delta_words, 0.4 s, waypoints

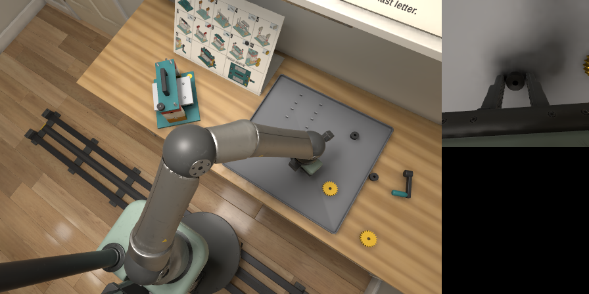R 137 939 215, 0 100 0, 66 0 -75, 33. Base. Camera 958, -13 95 29, 99 14 0

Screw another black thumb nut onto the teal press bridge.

R left 1 up 8 away 1 tipaway 0 close 20 B500500500
